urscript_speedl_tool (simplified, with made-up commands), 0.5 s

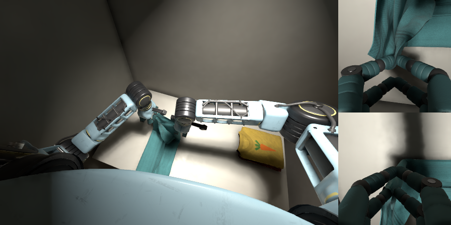R 63 579 243, 5 99 13, -33 14 -93, 0, tips 19 -2 131, 19 7 133, -19 5 132, -19 -10 132. L -91 579 306, 5 99 13, -33 14 -93, 0, tips 18 9 128, 19 -7 128, -19 -5 127, -19 5 127. Base. Camera 718, 0 87 50, 100 0 0

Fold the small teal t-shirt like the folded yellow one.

right: speedl(in_tool([-0.007, -0.034, 0.005, 0.00, 0.00, -0.02]), a=5)
right: rq_move(254)
right: set_thumb([0.000, 0.000, 0.000])
right: set_index([0.000, 0.000, 0.000])
right: set_middle([0.000, 0.000, 0.000])
right: set_ring([0.000, 0.000, 0.000])
left: speedl(in_tool([-0.005, -0.033, 0.004, 0.01, -0.01, -0.02]), a=5)
left: rq_move(255)
left: set_thumb([0.000, 0.000, 0.000])
left: set_index([0.000, 0.000, 0.000])
left: set_middle([0.000, 0.000, 0.000])
left: set_ring([0.000, 0.000, 0.000])
set_base([-0.033, 0.002, -0.008])
